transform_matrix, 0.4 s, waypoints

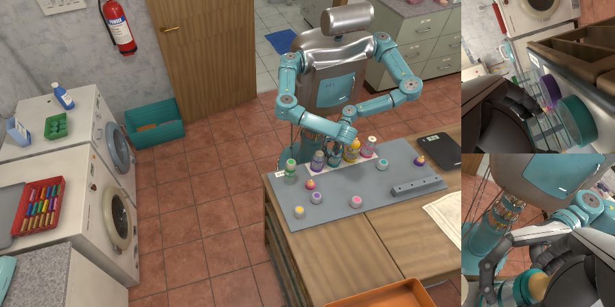R 464 -144 992, 1 -1 -100, -79 61 -1, 44, tips 15 14 124, 21 74 126, 5 71 126. L 460 -145 934, 87 -16 -47, 18 98 0, 45, tips 14 -16 124, 21 -76 125, 4 -76 125. Base. Camera 1231 -758 2063, -64 9 -76, 24 97 -9
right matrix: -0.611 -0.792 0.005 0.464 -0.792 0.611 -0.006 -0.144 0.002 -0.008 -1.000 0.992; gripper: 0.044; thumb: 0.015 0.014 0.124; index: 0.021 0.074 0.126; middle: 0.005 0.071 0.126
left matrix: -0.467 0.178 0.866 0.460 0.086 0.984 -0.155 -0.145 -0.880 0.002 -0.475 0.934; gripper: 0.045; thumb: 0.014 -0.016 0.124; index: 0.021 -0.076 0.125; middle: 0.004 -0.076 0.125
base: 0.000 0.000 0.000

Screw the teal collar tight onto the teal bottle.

right matrix: -0.999 -0.054 0.002 0.463 -0.054 0.999 -0.009 -0.144 -0.002 -0.009 -1.000 0.992; gripper: 0.024; thumb: 0.017 0.038 0.120; index: 0.020 0.058 0.122; middle: 0.004 0.063 0.122
left matrix: -0.466 0.177 0.867 0.460 0.087 0.984 -0.154 -0.145 -0.880 0.004 -0.475 0.934; gripper: 0.030; thumb: 0.016 -0.037 0.120; index: 0.020 -0.062 0.122; middle: 0.004 -0.068 0.123
